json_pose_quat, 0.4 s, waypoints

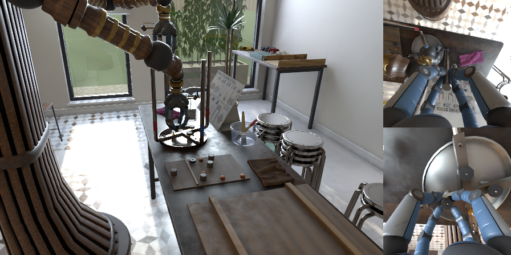R 607 216 69, 0 0 -100, -66 -75 0, 40, tips 0 -30 179, 29 0 179, 0 29 180, -29 0 179. L 571 314 424, 0 0 -100, -82 57 0, 14, tips 0 16 179, 17 0 179, 0 -17 180, -17 0 179. Base. Camera 301 -1199 685, 24 88 -40, 96 -26 1
{"right": {"position": [0.607, 0.216, 0.069], "rotation": [0.001, 0.936, -0.353, -0.002], "gripper": 0.040, "thumb": [0.000, -0.030, 0.179], "index": [0.029, 0.000, 0.179], "middle": [0.000, 0.029, 0.180], "ring": [-0.029, 0.000, 0.179]}, "left": {"position": [0.571, 0.314, 0.424], "rotation": [0.001, 0.462, -0.887, -0.002], "gripper": 0.014, "thumb": [0.000, 0.016, 0.179], "index": [0.017, 0.000, 0.179], "middle": [0.000, -0.017, 0.180], "ring": [-0.017, 0.000, 0.179]}, "base": [0.000, 0.000, 0.000]}

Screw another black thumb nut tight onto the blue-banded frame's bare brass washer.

{"right": {"rotation": [-0.002, 0.850, -0.526, -0.001], "gripper": 0.011, "thumb": [0.000, -0.014, 0.173], "index": [0.007, 0.000, 0.170], "middle": [0.000, 0.006, 0.170], "ring": [-0.008, 0.000, 0.170]}, "left": {"rotation": [0.003, 0.456, -0.890, -0.002], "gripper": 0.000, "thumb": [-0.001, 0.004, 0.172], "index": [0.004, 0.000, 0.172], "middle": [-0.003, 0.001, 0.170], "ring": [0.001, 0.000, 0.169]}}
